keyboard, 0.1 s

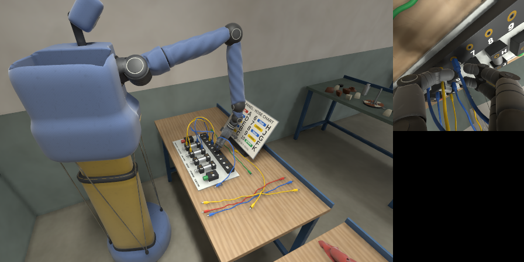R 124 917 1117, -52 84 -16, -23 -32 -92, 17, tips 0 -20 159, 15 18 160, -15 19 160. Base. Camera 1847, -1 57 82, 100 2 0

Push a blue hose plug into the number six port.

> x1
